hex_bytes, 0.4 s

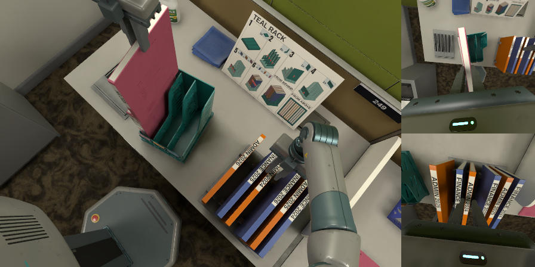R 234 878 113, -18 97 -19, 73 0 -68, 24. L -139 540 363, 0 100 0, 87 0 -49, 18. Camera 1139, 0 96 27, 100 0 0

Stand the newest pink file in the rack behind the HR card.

88E7FE9F6800800800D0780B7F598C800800800FFF
